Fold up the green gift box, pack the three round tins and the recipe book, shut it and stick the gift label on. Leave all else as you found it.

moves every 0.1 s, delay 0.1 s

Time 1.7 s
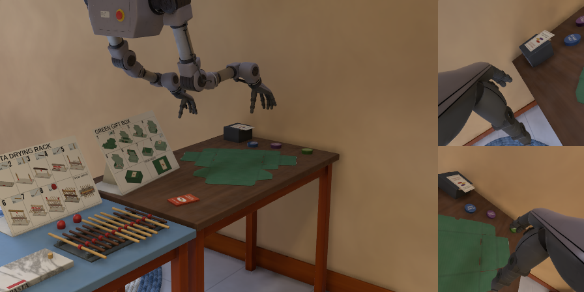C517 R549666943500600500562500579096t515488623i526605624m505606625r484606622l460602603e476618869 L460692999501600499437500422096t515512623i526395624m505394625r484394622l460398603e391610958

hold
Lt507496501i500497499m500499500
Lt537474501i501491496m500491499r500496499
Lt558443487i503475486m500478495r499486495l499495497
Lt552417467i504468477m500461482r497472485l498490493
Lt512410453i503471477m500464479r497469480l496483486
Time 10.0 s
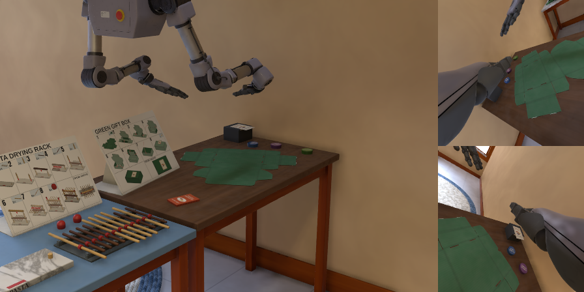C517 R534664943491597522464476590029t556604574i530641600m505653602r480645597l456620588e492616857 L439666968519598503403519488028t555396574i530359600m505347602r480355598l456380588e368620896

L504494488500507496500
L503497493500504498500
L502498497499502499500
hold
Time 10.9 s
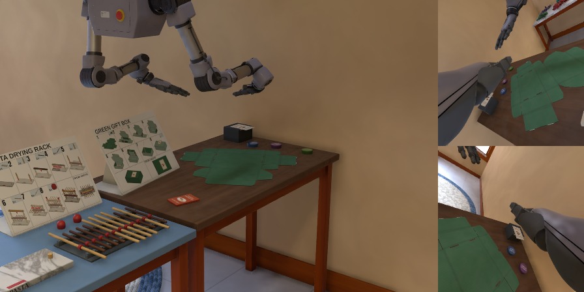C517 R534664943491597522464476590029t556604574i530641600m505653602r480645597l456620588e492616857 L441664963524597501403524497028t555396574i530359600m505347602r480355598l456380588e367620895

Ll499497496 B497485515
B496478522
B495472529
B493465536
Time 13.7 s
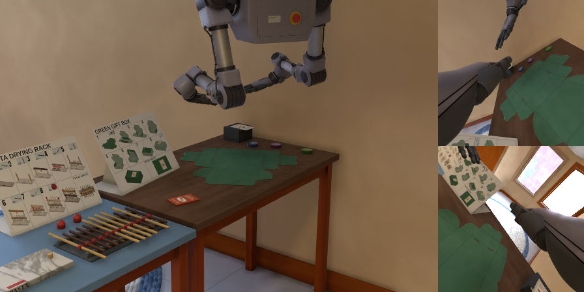C517 R545664968476597501403476506029t556604574i530640601m505653602r480645597l456620588e604616893 L486664893510597522461524411028t555396574i530359600m505347602r480355598l456380588e516620797

B495474527
B496479521
B497486515
B498493507
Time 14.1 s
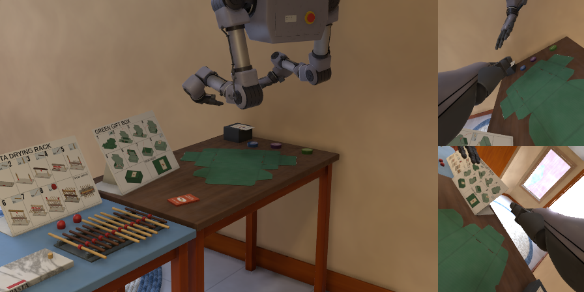C517 R545664970476597499403476498029t556604574i530640601m505653602r480645597l456620588e610616900 L492664890508597523469524408028t555396574i530359600m505347602r480355598l456380588e530620797

hold
hold
hold
Ll500500499
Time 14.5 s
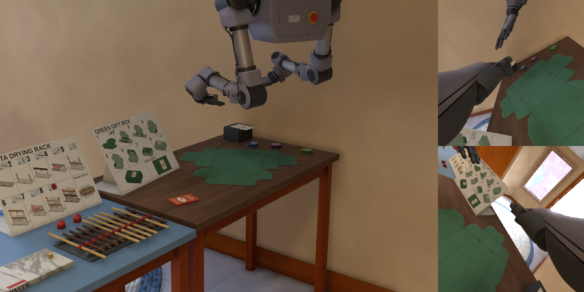C517 R545664970476597499403476497029t556604574i530640601m505653602r480645597l456620588e611616901 L493664890508597523470524408028t555396574i530359600m505347602r480355598l456379587e533620797

hold
hold
Ll499497496
R500503500e500503500 L500503500e500503500
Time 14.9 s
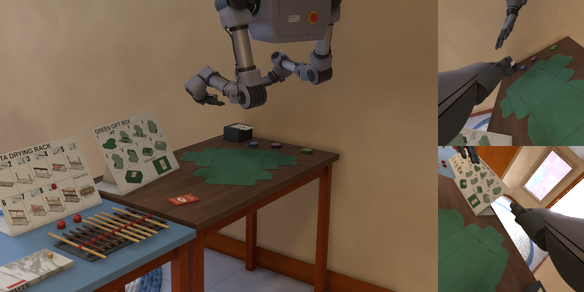C517 R544664971476597499403476497029t556604574i530640601m505653602r480645597l456620588e611616901 L493664890508597523470524408028t555396574i530359600m505347602r480355598l457381590e533620797

R500509500e500509500 L500509500e500509500
R500514500e500515500 L500514500e500515500
R500519500e500520500 L500519500e500520500
R500523500e500522500 L500523500e500522500
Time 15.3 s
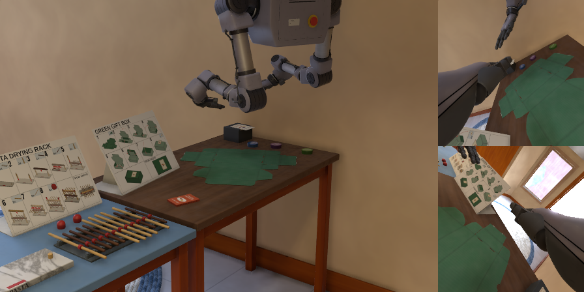C517 R545669971476597499403476497029t556604574i530640601m505653602r480645597l456621588e611620901 L493669890508597523470524408028t555396574i530359600m505347602r480355598l456380588e533623797

R500527500l500500499e499523500 L500527500e499523499
R500527500e499522500 L500528500e499522499
R500525500e499521500 L500525500e500521500
R500522500l499503496e500522500 L500521500e500521500
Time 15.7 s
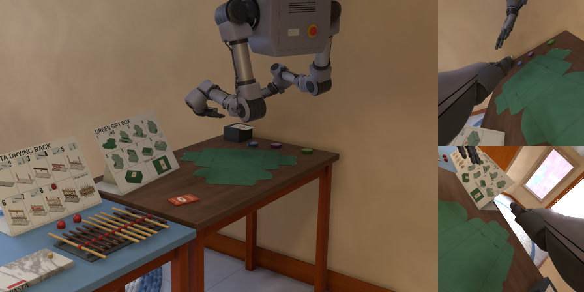C517 R545680971476597499403476497029t556604574i530640601m505653602r480645597l456619589e611629901 L493680890508597523470524408028t555396574i530359600m505347602r480355598l456380588e532632797

R500520500e500521500 L500519500e500521500
R500519500e500521500 L500520500i500499499e500521500
R500521500e500522500 L501522500e500521500
R500520500e500521500 L500520500i500498497e500521500
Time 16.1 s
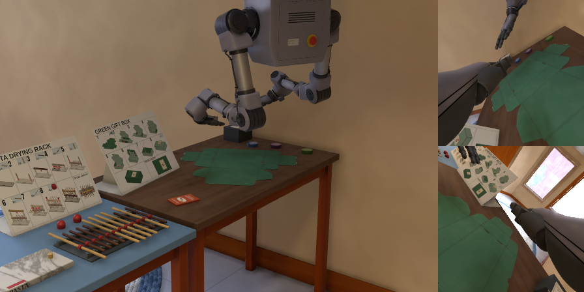C517 R545688971476597499403476497029t556604574i530640601m505653602r480645597l456620588e611637901 L493688890508597523470524408028t555396574i530358599m505347602r480355598l456380588e532641797

R500522500e500521500 L500522500i500499498e500521500
R500521500e500521500 L500520500e500521500
R500522500e500522500 L500522500i500500499e500522500
R500521500e500522500 L500521500i500499499e500522500
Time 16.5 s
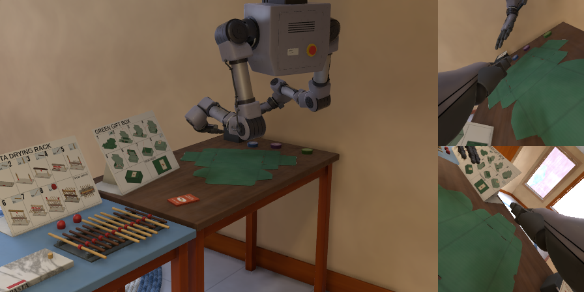C517 R545697971476597499403476497029t556604574i530641601m505653602r480645597l456620588e611646901 L493697890508597523470524408028t555396574i530360601m505347602r480355598l456380588e532650797

R500522500e500522500 L500522500i500499499e500522500
R500520500e500521500 L500520500e500521500
R500521500e500521500 L500521500i500498498e500521500
R500521500e500521500 L500522500i500497496e500521500
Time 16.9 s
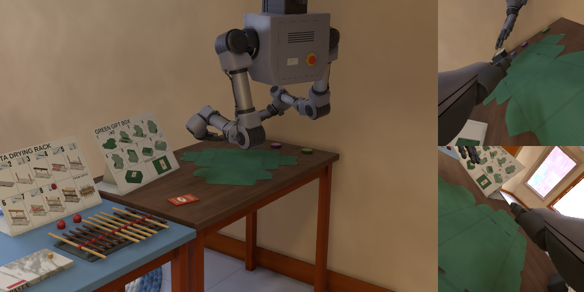C517 R544706971476597499403476497029t556604574i530641600m505653602r480645597l456620588e611655901 L493706890508597523470524408028t555396574i530359600m505347602r480355598l456380588e532659797

R500522500e500522500 L500522500e500522500
R500521500e500522500 L500521500i500499499e500522500
R500521500e500522500 L500520500i500500499e500522500
R500517500e501522500 L500517500e501521500
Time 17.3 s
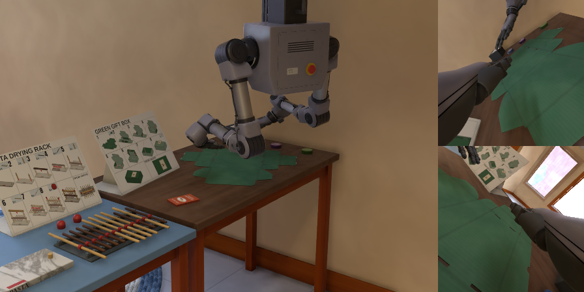C517 R544715971476597499403476497029t556604574i530641600m505653602r480645597l456620588e611664901 L493715890508597523470524408028t555396574i530358599m505347602r480355598l456380588e532668797

R500512500e501518500 L500512500i500499498e501518500
R500506500 L500507500
hold
hold
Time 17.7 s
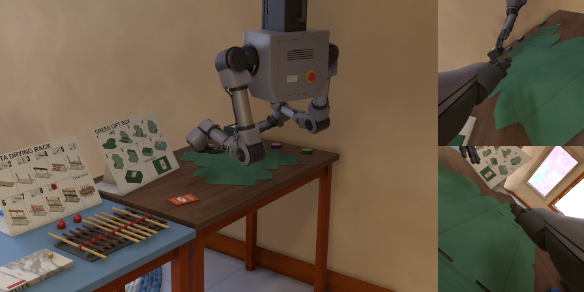C517 R545719970476597499403476497029t556604574i530641600m505653602r480645597l456620588e611671901 L493719890508597523470524408029t555396574i530357597m505347602r480355598l456380588e533675797

hold
hold
R500517496500494500500 L511516491500507500500
R500533492500488500500 L521532482500513500500
R501541491500488500500 L522541480500513500500
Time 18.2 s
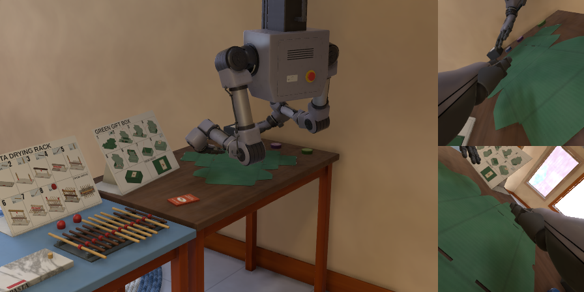C517 R545721970476597498403476494029t556604574i530641600m505653602r480645597l456620588e610671902 L495721889508597523466524409029t555396574i530357597m505347602r480355598l456379588e533675796

R501540494500491500500 L516540486500509500500l500501500
R500536498 L509535493500505500500
R500528500 L503529498
R500521500501500500500 L500521499l499496496
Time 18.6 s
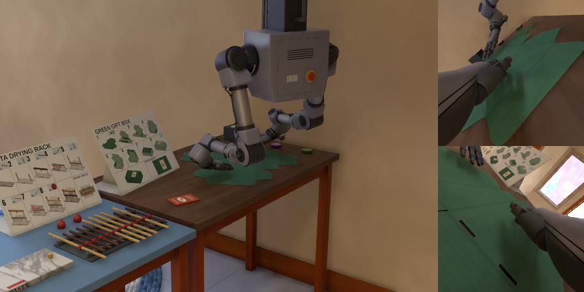C517 R545738967476597495405476481029t556604574i530641600m505653602r480645597l456620588e604668907 L502737883511597521454524415029t555396574i530357597m505347602r480355598l457382590e532674793

R500515500 L500515500
R500511500 L500511500
R501509499i500501498 L500509500r500501501
R500508499i500500499 Lr500501501l500500499
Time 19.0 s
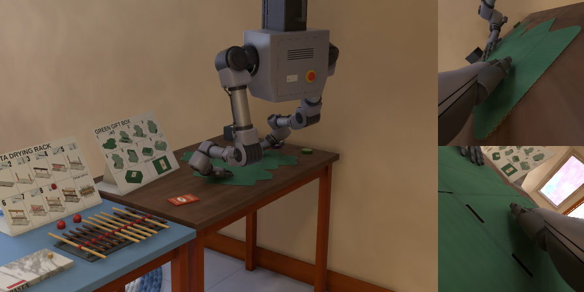C517 R545744968475597495405474481031t556604574i530643597m505655600r480645597l456620588e602666910 L502744883512597522454525415031t555396574i530356596m505345599r480354597l456379587e529675794

R500506499i500500499m500497503 L500505499m500503504l500499498
Ri500499500m500496504 Lm500504505l500500499
Ri500497503m500496505r500498502l500500499 Li500502503r500502502l499498497
Ri500499499m500497504 Lm500505507r500503502l499498496 B499500500
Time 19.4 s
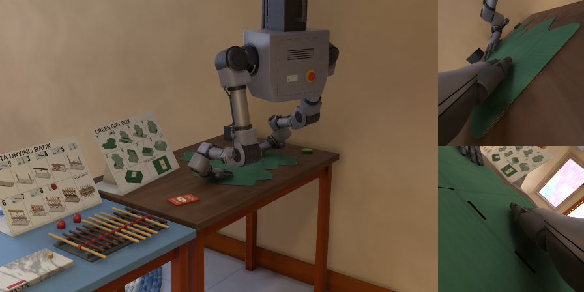C517 R544745968473596495406473481032t556604574i530644596m505655599r480646596l456621587e601666911 L502745883512596524454527415032t555396574i531355595m505344598r480353595l456380588e528675794

Ri500497502 Li500503504m500506507r500502502l499497496 B493495499
Ri500499498m500495505r500498502l499503496 Lr500503503l499497495 B482487497
Ri500500498m500495506 Lm500505505l499498497 B474482496
Ri500499499m500495506r500498502 Lm500506506r500503503l500501500 B476483497
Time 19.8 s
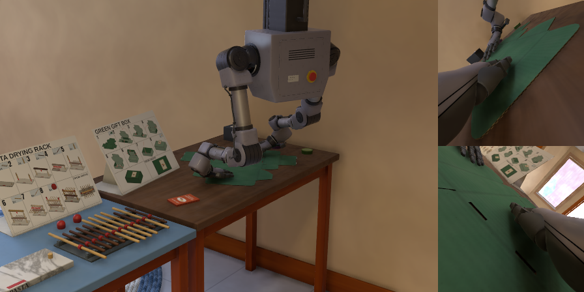C517 R546744967473596496406472481031t556604574i530644596m505655600r480645597l456619589e605666910 L504744883512596524454527415031t555396574i530356596m505345600r480355596l456379587e532675792

Ri500501496r500497503 Lm500507508
Ri500502496m500493508r500497504 Lm500507508
Ri500499501m500492509 Lr500502502l499497496
Ri500498504m500492509 Lm500508509r500502502l499496495
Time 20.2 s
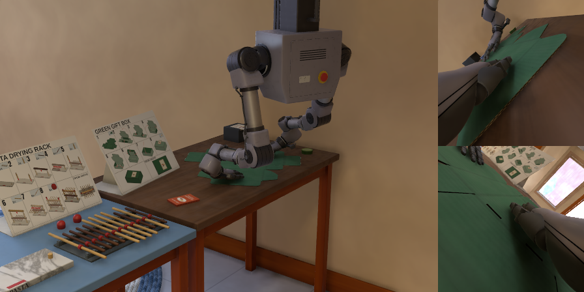C517 R556745963474596496405473482032t556604574i531645592m505656598r480646596l456620588e613666906 L513744879512596524454527416031t555396574i530355596m505345599r480355596l457381590e539675789

Ri500498505m500491509r500497504 Li500503503l499496494
Ri500499504m500491510 Lm500509510r500501502l499497496
Rm500491510r500496504 Li499504504
Rr500497503 Li499505505m500510510r500501503l500501500
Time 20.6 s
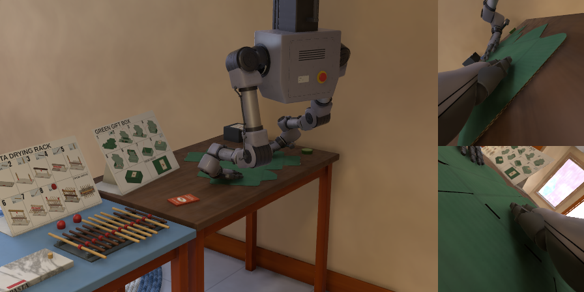C517 R556745964473596496406473481032t556604574i530645595m505655600r480645597l456620588e612666906 L513744880512596524453527416031t555396574i530356596m505345600r480355596l456379587e538675790

Ri500498502m500491510r500497503 Lm500510511r500503504
Ri500497503m500490510r500497504
L499505497496500501500i499505505m500510511r500502502l499497496
R503503493500501499500i500499501m500490510 L499503494499500500500i499504505l499496495
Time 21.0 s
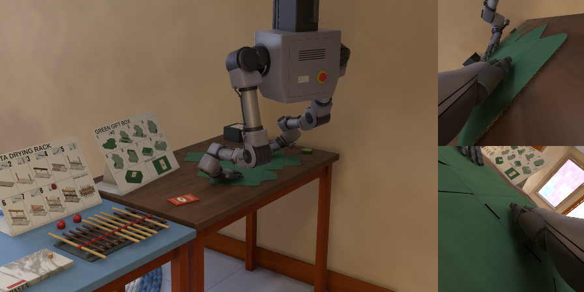C517 R555744964473596496406472481031t556604574i530644596m505655601r480645597l456620588e612666906 L513744880513596525453528416030t555396574i530357597m505346601r480355598l457382590e538675790

R509507483499502497500i500498501m500490510 L498507486497501501500r500502502l499496494
R516509474499504495500i500499501r500497503 L499509478495501502500m500509508l499497496
R521509469499504494500i500500501r500498501 L501509474494502502500m500508508r500501500
R525509466499504495500i500499502r500497503 L502508473495503501500r500501501
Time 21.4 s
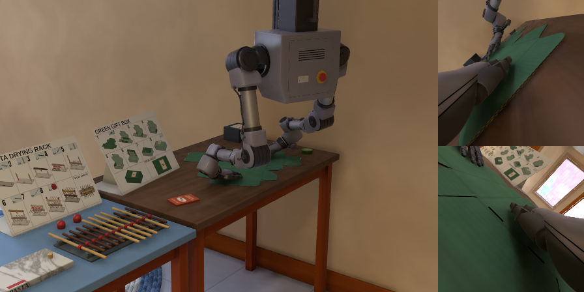C517 R557744960472596497405472484030t556604574i530643597m505654601r480644598l456620588e617670900 L512744877513596525452528417030t555396574i530357597m505345601r480355598l456380588e537674786

R527508466499505496500i500499502m500490511r500497503 L502508476495504501500m500511511
R527508466499506496500m500489512 L499507479496505502500m500512512
R526508467499506496500i500498502 L496507482496506502500
R525507467499507496500i499496504 L490507486495506502500i499506506m500513513r500503503
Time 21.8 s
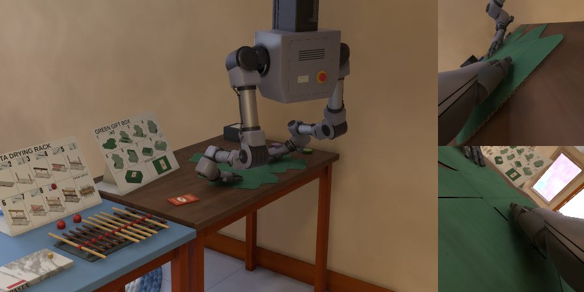C517 R566745949472596498404472492032t556604574i531645595m505656599r480646596l456620588e629674885 L512745870514596524449528419031t555396574i530356596m505345600r480354596l456380588e534673781

R524507466499509496500i499495505 L485507490495507502500
R524508466499510495500i500498501m500488513 L481507497496508502500i499506507r500503504
R522508466499511495500i499495505r501496504 L477507504496508502500i499506507m500514514
R521508470499511496500i499495504m500487513 L476506512495508503500
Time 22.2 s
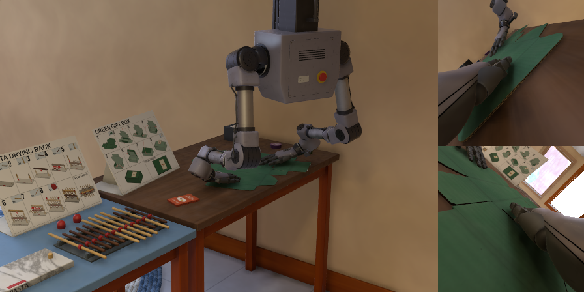C517 R574745937472596501404472505031t556604574i530644597m505655600r480645597l456620588e641674870 L507745868517596523441529425031t555396574i530356596m505345600r480354596l456380588e526674781

R519508472499512496500i500498500 L474506519495507503500i499507508m500515515
R515508478499509495500m500487513r501496505l500499500 L479506517495505502500r500504504
R510508485i500498499m500487512 L487506509m500515515
L495507501i499506506r500502502
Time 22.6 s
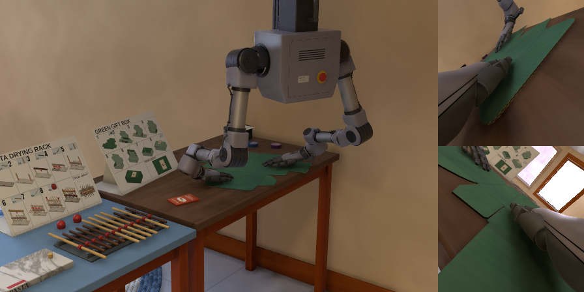C517 R579745929472596506406472521031t556604574i530644596m505655600r480645597l456620588e648672857 L498745875520596522432529433030t555396574i530356597m505346601r480355598l456380588e515676791

Ri500502497m500486513l499503496 Lr500502503
Ri500499501l499503495
R505501494i500499502m500486514l499504495 L499500498i499506506m500515514r500502502
R504488495i500500501l499503495 L499489498
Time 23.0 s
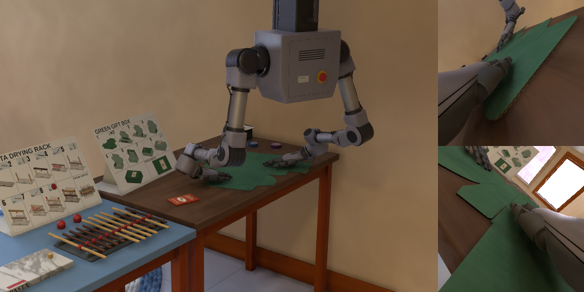C517 R580745928473596507406472522031t556604574i530644594m505655600r480646597l456620588e648672856 L498745876520596522431530434030t555396574i530357597m505346601r480355598l456380588e514676792

R502482495i500501501m500486514l499502497 L501482497
R499484497499499497500i500500502r500500499l500500499 L504482495i500500499m500511509r500498497
R493488497499497497500i500499502m500493506r500503497 L512485490498500501500i501495495m500507506
R487490496500495497500i500499501m500505495r500504496l500500499 L522487485m500494495r500496495
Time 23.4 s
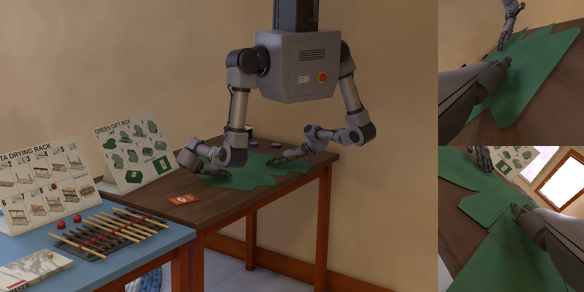C517 R580739927476597505405475521025t556604574i530644596m505642613r480641602l456620588e650671854 L498739875518597518432526431020t555396574i530363603m505360614r480360603l456380588e516676790

R481492493500493497500m500511489l499503496 L531489477500501499500m500489491
R477494490499491496500m500513488 L540490471501502499500i500499499m500488490
R475495491499490495500m500508492 L544492468501502498500i500499499m500491491
R473495492500490495500 L547493467502502498500
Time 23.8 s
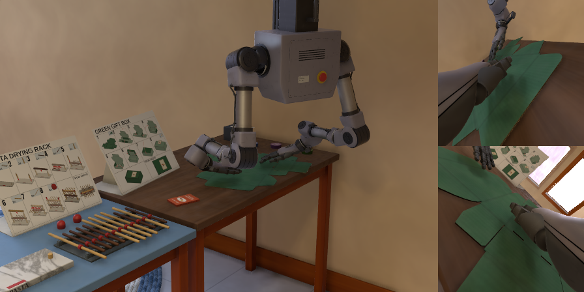C517 R574736924480598503403480512028t556604574i530643597m505650605r480645598l456619589e642674852 L510734866519597518431526433027t556396574i530357598m505351608r480359603l456380588e527674780

R475496491500491496500 L546494467502503498500m500499499
R477497491499491497500 L545495468501503498500m500501500
R482498493499493497500 L538496473501502498500
R487498497500496498500 L530496480m500498497
